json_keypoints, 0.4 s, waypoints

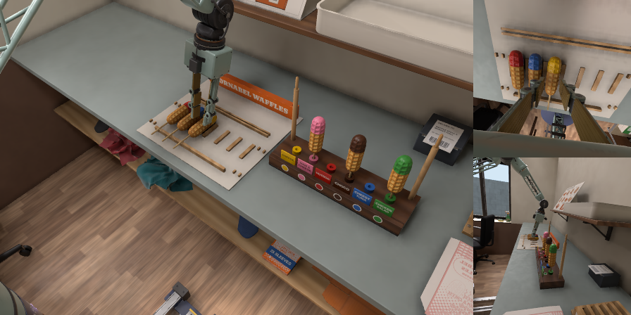R 830 135 856, -24 8 -97, 0 -100 -8, 41. Camera 252 -576 1622, 48 47 -74, 65 -76 -7
{"arm": {"points": [859.3, 125.8, 971.6, 830.2, 165.4, 857.9, 830.2, 104.5, 853.1]}}

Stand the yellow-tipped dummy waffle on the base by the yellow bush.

{"arm": {"points": [859.0, 128.4, 942.8, 830.2, 168.0, 829.0, 830.2, 107.1, 824.2]}}
